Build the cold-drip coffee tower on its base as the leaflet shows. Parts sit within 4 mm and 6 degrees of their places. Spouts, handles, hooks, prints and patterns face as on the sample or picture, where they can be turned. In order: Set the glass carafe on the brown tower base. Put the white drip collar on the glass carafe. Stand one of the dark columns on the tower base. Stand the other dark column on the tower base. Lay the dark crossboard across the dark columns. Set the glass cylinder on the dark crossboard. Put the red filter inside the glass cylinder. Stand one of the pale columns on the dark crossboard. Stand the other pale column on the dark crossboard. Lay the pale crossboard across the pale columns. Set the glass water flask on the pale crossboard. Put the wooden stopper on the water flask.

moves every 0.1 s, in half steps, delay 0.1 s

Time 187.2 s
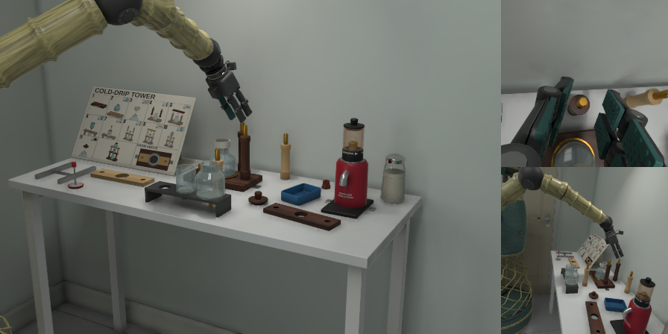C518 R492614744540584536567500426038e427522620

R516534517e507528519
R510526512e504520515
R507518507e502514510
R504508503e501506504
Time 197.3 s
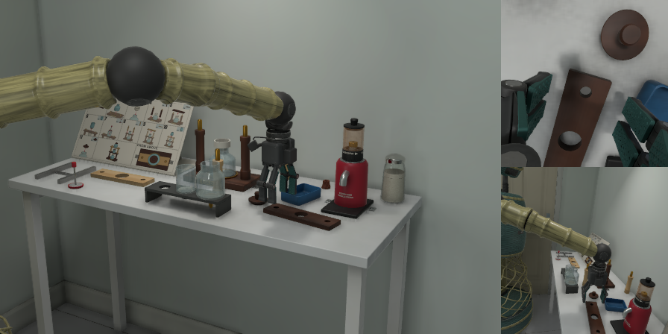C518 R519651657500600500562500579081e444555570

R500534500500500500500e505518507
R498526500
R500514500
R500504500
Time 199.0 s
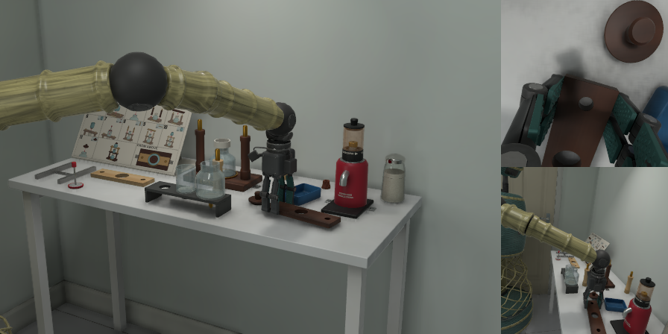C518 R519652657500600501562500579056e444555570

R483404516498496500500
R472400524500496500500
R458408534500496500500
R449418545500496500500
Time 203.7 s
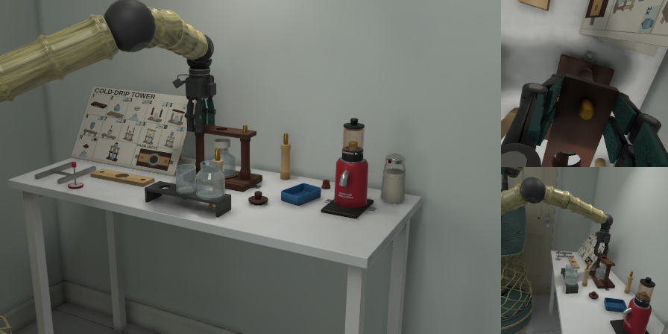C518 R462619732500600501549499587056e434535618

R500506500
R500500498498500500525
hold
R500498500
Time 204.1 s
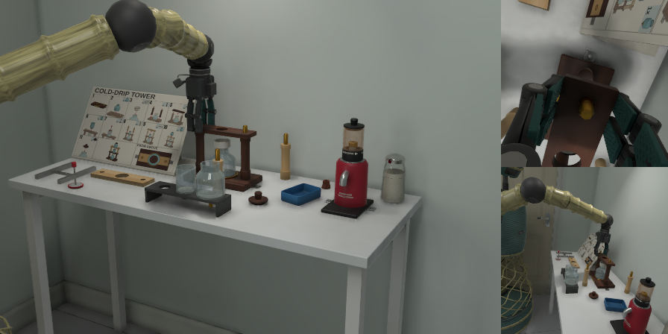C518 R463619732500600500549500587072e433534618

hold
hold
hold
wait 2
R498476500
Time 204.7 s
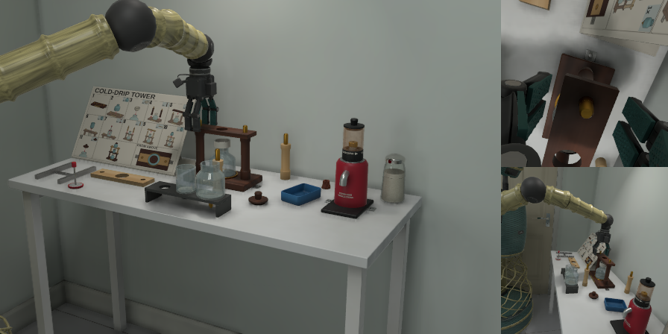C518 R463619732500600500549500587082e433534618

R498452500
R498448500502508498500
R500458498504516499500
R499466494506524499500
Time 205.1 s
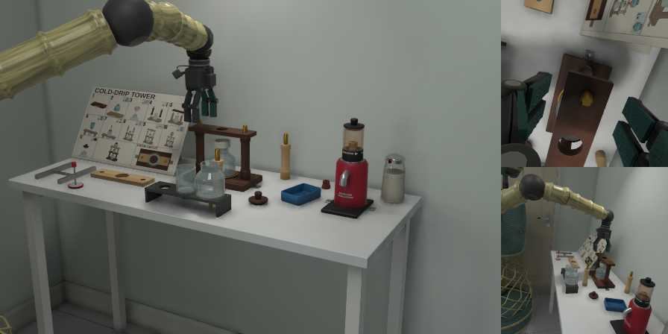C518 R462610732500600501553499585082e432529616

R498472488509532497497
R493478481509534495500
R492488474509534497500
R492498470509534497500
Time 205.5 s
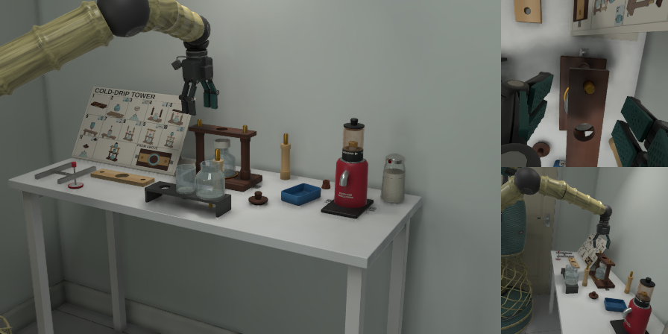C518 R461604728504600507571493570079e431523608

R493504469509534497500e492472460
R492504470509534497500
R492506470509536497500
R493508469509536497500
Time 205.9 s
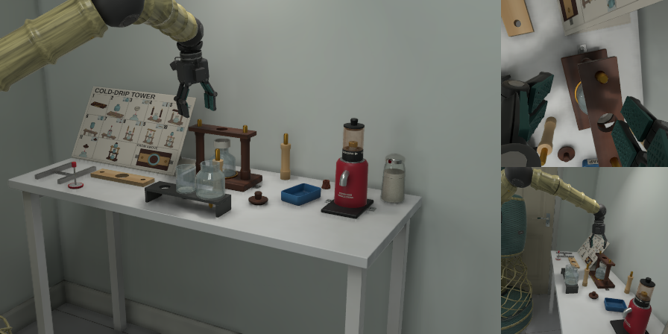C518 R460605722508599512587487548079e429517600

R493508469509534497500
R492506470509534495500
R492506470509534497500
R493506469509534497500
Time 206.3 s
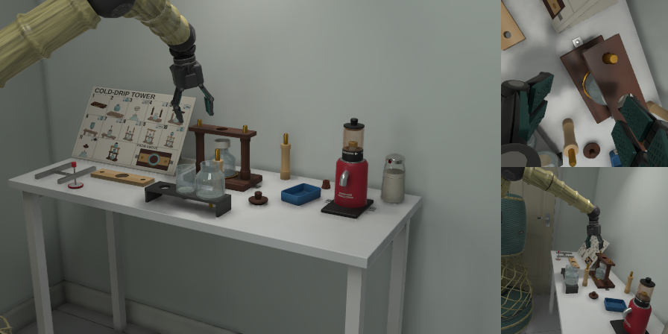C518 R458607715515598516596482521079e426512593

R493508469509534497500
R492508470509534497500
R492506470509534497500
R493506469507534497500
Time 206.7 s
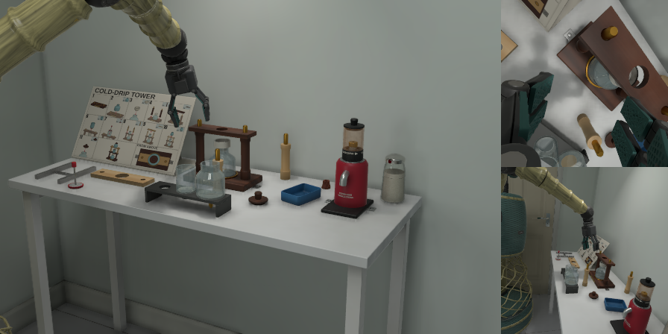C518 R457608708521596518598480494079e423506588

R491506468507534497500e473462494
R490506470509534495500e472462498
R492506470509534495500
R492506470509534497500
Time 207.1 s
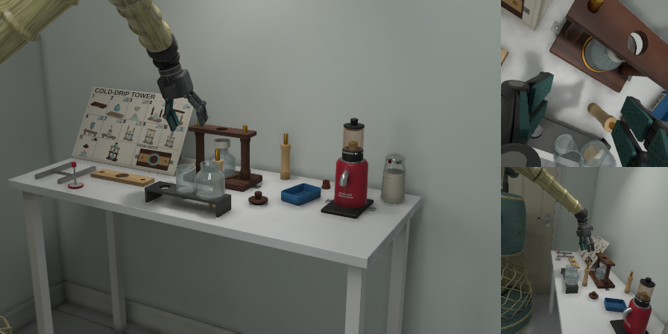C518 R455610701529594517592478467079e417498586

R493508469509536497500
R493506469509536497500
R490506470507534497500
R492508470507534497500
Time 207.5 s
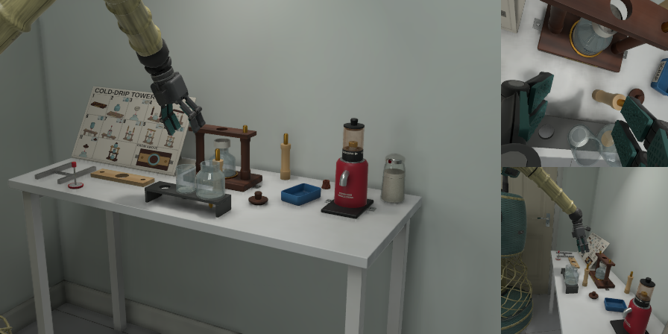C518 R454611694535593515579480442079e412492586

R492508470509534497500
R493506469509534495500
R491506466507534495500
R490506470509534497500
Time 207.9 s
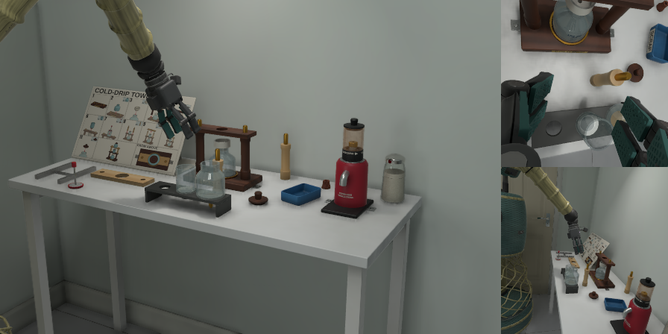C518 R452613687541591511560482422079e406486588

R492508470509536497500e474478514
R495506469509536497500e473478518
R490506470507534497500e477482515
R492508470507534497500
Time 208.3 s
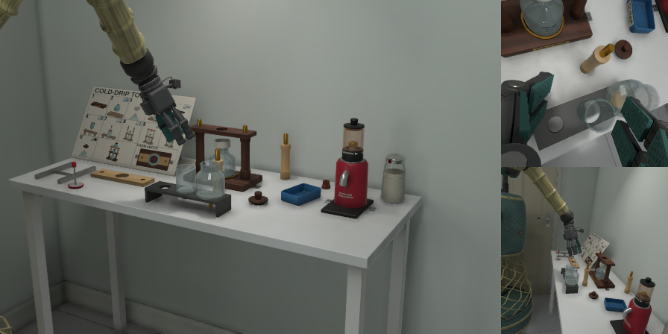C518 R451615680545589506537487408079e401482590

R494514471509534497500
R500516474509534497500
R502520474509536497500
R505524479509536495500
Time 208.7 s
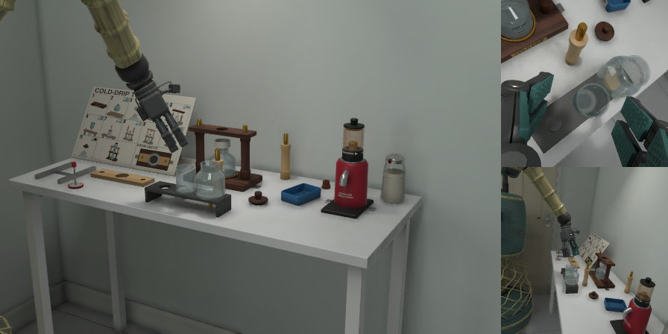C518 R450618673547588499511493401079e398481594

R508526485507534495500
R509524491507530497500
R511520494506526499500
R507512497504516499500
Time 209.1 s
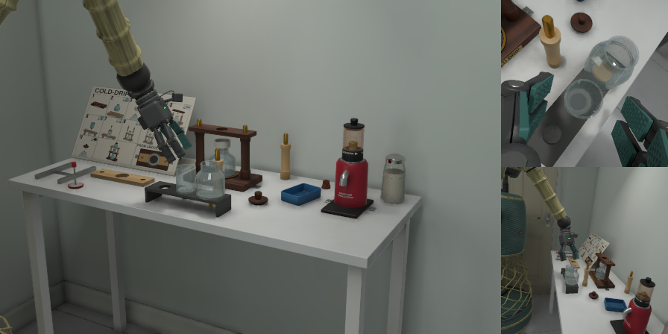C518 R452624670548587492486499401079e399482600

hold
hold
R500498500
hold
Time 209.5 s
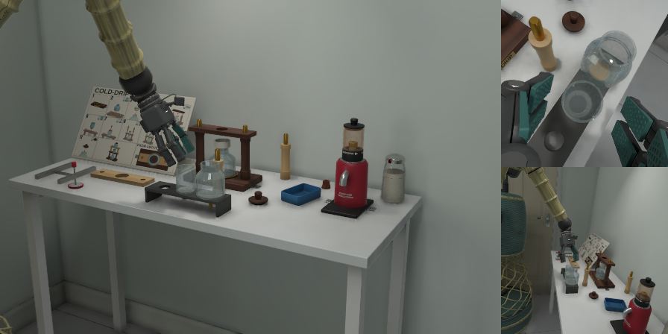C518 R452625670548587491481500402079e400482601

hold
R508516499
R516534499
R521538497
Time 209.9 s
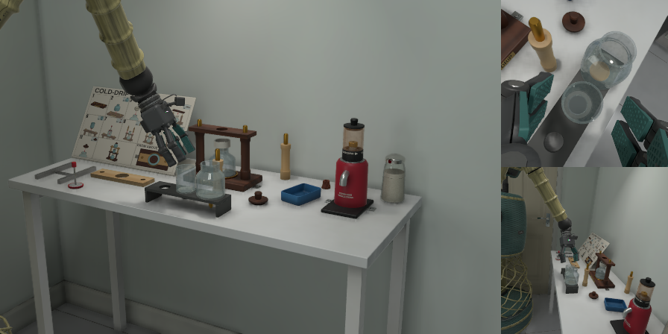C518 R454627670548587491481500402079e402485603

R517532497
R512524498
R510516500
R506510499
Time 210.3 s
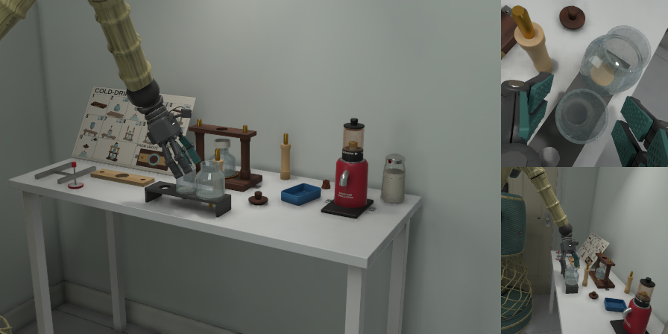C518 R457634669548587491481500402079e405488605

hold
R498498500
hold
R500500502500500502473
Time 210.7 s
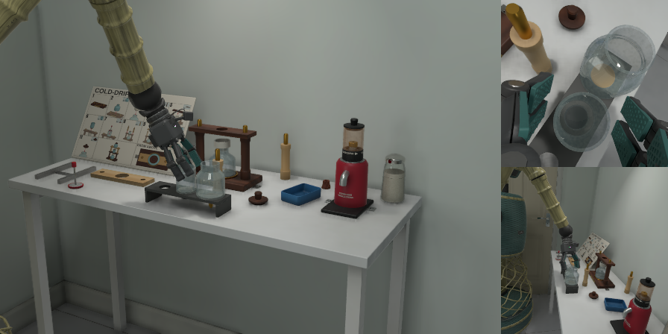C518 R458634669548587491481500402079e405488605

hold
hold
hold
hold
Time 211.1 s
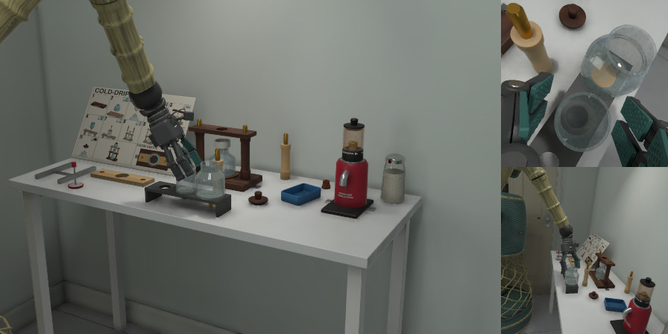C518 R458635669547588491481500402077e406489604

hold
hold
hold
R500496500500500500495
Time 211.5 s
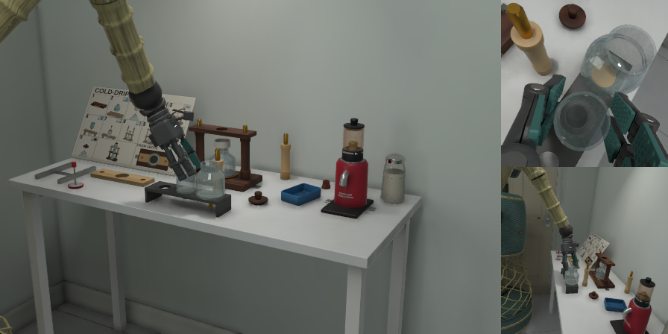C518 R458635669548588491481500402054e406489604

R498478500
R498456500500498500500
R499440504500494500500
R504432513500488500500
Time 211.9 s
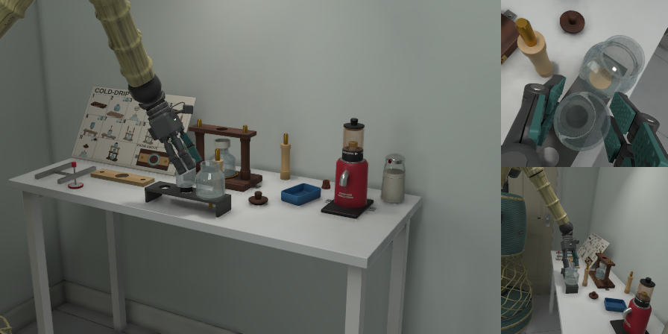C518 R458626669548587492483500401054e403485599

R516432539500478500500
R526432565500470500500
R534438582500468498500
R537444589500468498500
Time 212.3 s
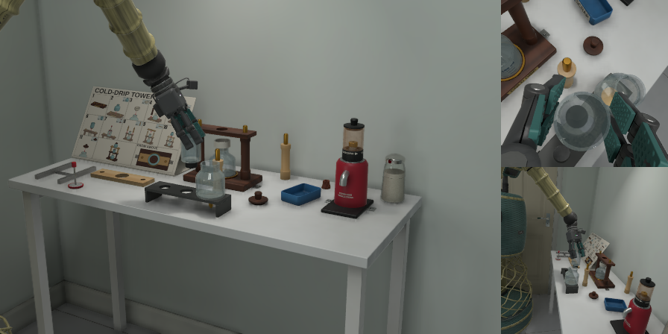C518 R463612682549587502504500400054e403484594

R537448589500466500500
R538448591500466500500
R538448591502466498500
R537446591502468498500
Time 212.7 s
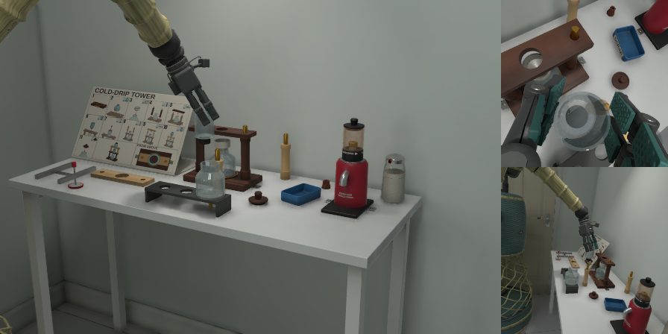C518 R472600702547587513529499404054e409490596

R535448586502468498500
R534456582502470500500
R528482569502474500500
R520508552500478498500
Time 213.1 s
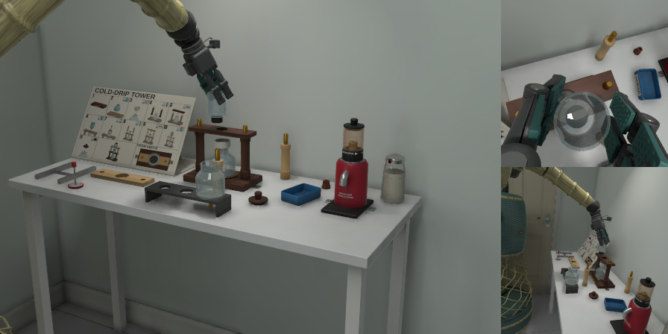C518 R479592720542588524549500413054e416499600

R512524530500484498500
R502526512502490498500
R500516502
R498504498500498500500
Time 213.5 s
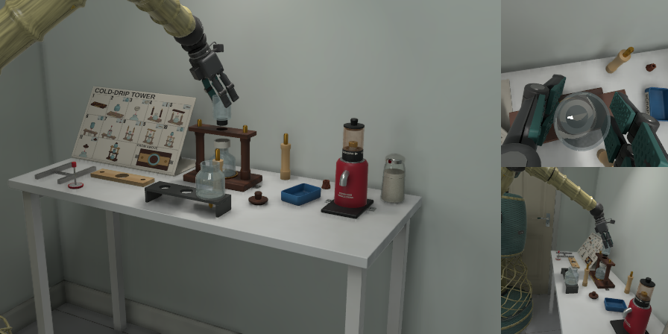C518 R481597724541587528556500417054e419503602

hold
hold
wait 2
R500506502
R500514502
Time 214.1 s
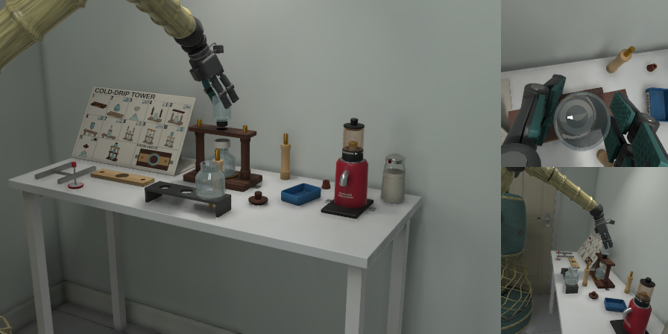C518 R480597724541587528557500418054e419503602

R500516500
R498516500
R498518500e499500508
R500522500
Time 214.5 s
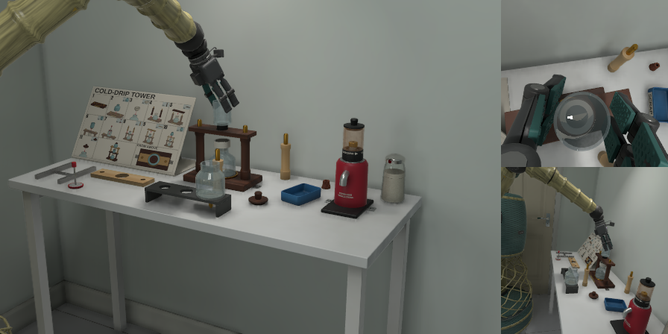C518 R480601724541587528557500418054e420504603

R500516502
R498512500500500500525
R498506500
hold
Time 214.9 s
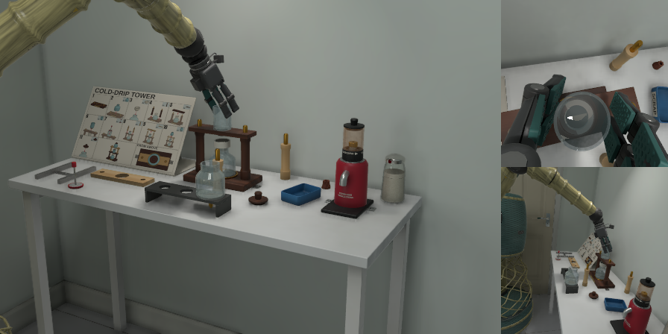C518 R480604724541587528557500418066e420505604

R500500500
hold
hold
hold
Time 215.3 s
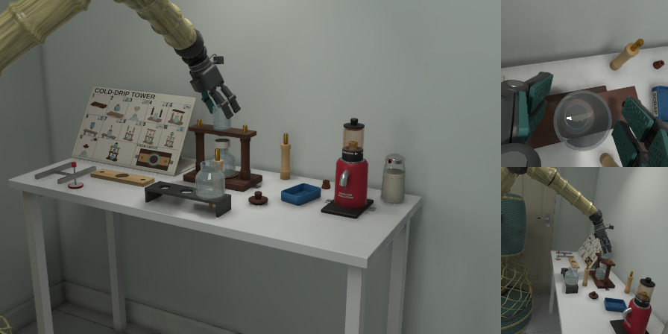C518 R480605724541587528557500418080e420505604

R489478492
R476454484500500500460
R455438479500498500460
R437446478500496500462
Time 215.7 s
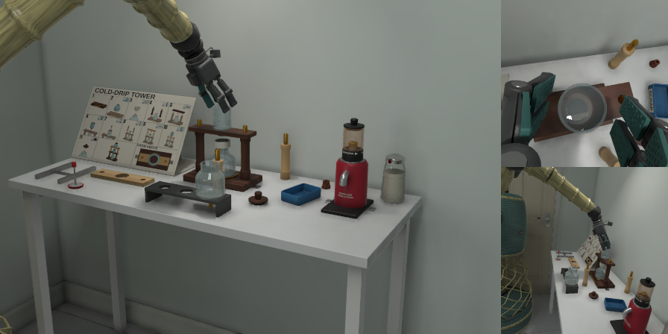C518 R475596721541587528557500418054e417499599

R418476479500494500500
R403508483500494502500
R397526486498494502500
R397530488498494502500e465464505
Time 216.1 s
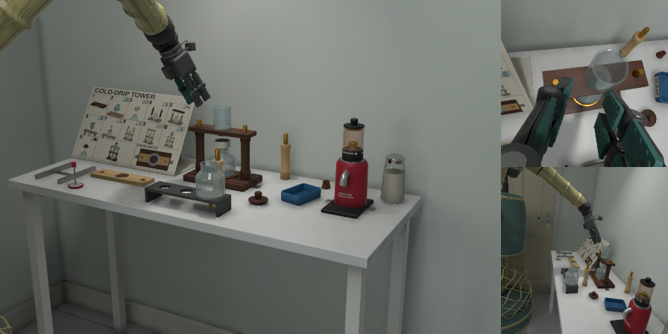C518 R455596717539587530561500421037e410491594

R397530488500494502500
R397528488500494502500
R399528488498492502500
R399528488498492502500
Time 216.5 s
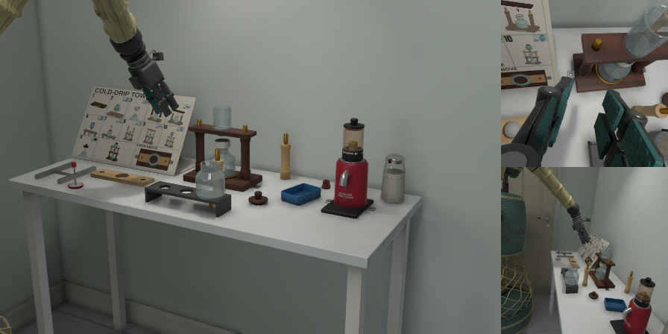C518 R432602714537587532565500424037e402484596

R397528488500494502500
R397528486500494502500
R399528488500494500500
R399528488498494500500
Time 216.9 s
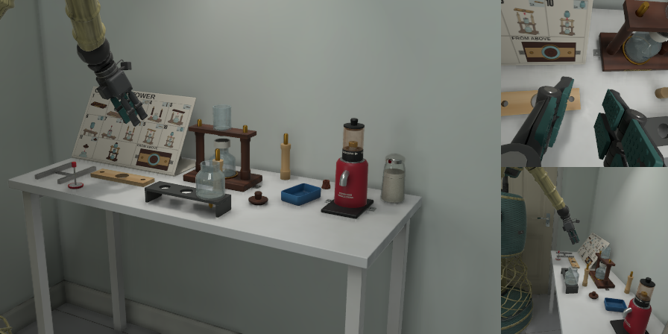C518 R409608710536587533568500427037e393478601

R397530488498494502500
R399528488500494502500
R399528486500492502500
R399528486500492502500
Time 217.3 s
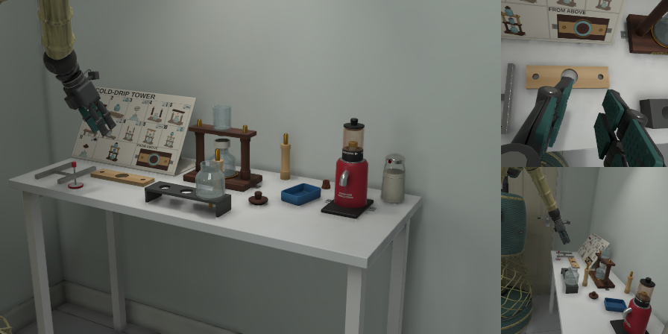C518 R386615707534588534572500430037e386474609

R403530489500494502500
R414532493500494502500e476500551
R439540501e489510555
R464544509498496502500e510524554
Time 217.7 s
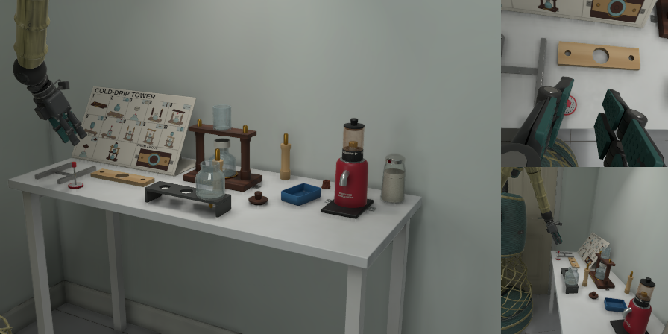C518 R368622705532588536574500433037e381474621

R488540512e518526541
R502528510500498502500e516522525
R501514504e510512512
hold
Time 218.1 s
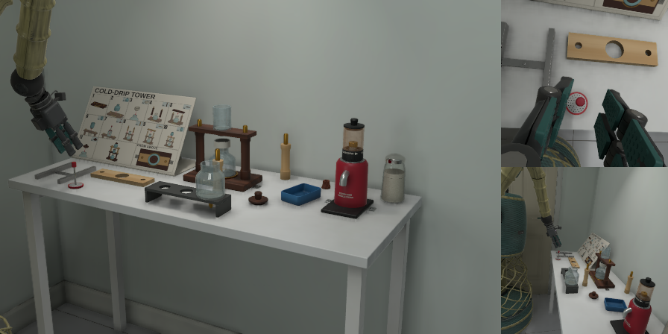C518 R366629707531588535576500435037e384479627

R500500500
hold
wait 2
R505516509
R510532516
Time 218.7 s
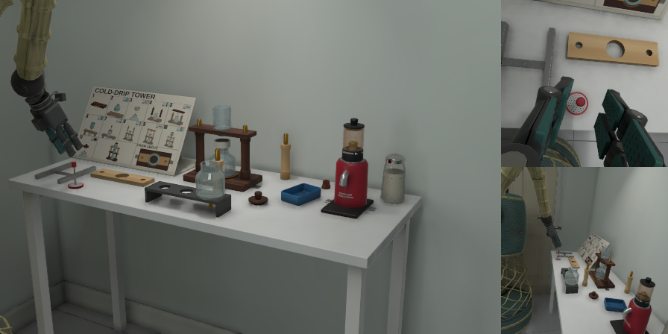C518 R367629708530588536576500435037e385480629

R514536516
R512532514
R507524509
R505518507
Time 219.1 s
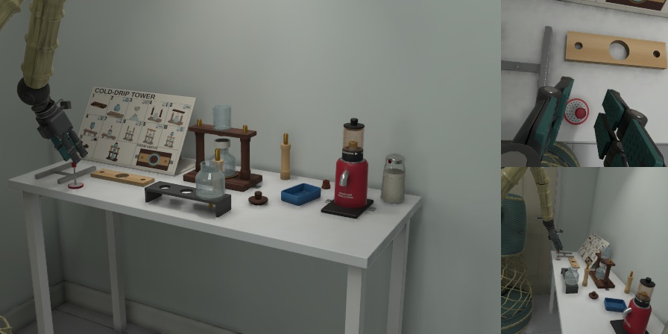C518 R369637711530588535576500435037e390486635

R503510505
hold
hold
hold
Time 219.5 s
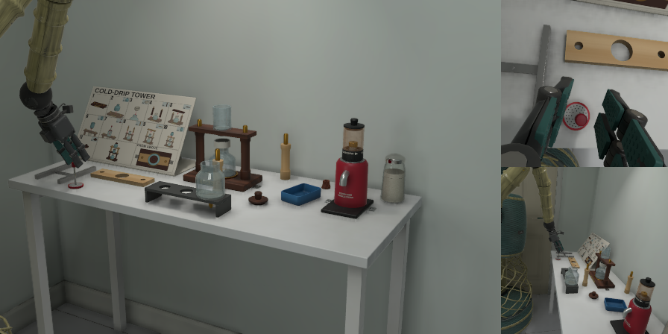C518 R370638712530588535576500435037e391488636

hold
R500500500500500500472
hold
hold
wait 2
